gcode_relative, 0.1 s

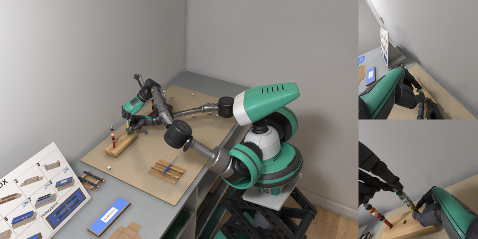R 719 259 75, 17 91 -37, 98 -18 1, 0, tips 15 37 124, 16 56 125, 6 45 63, -10 43 56, -22 42 51. L 716 264 171, 39 -6 -92, -15 -99 0, 2, tips 15 -33 125, 16 -57 126, 6 -44 74, -10 -40 66, -21 -39 59. Base. Camera -311 1120 1092, 51 -63 -58, -78 -63 1

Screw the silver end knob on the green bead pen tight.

T2 G91 G1 X0.0 Y0.0 Z0.0 A-0.3 B-0.4 C-8.3 S0.6
T2 M100 (thumb) 1.1 -4.9 -1.8
T2 M100 (index) 1.0 4.4 -2.0
T2 M100 (middle) 0.0 0.2 -2.4
T2 M100 (ring) 0.0 0.0 -2.0
T2 M100 (little) -0.7 0.5 -1.2
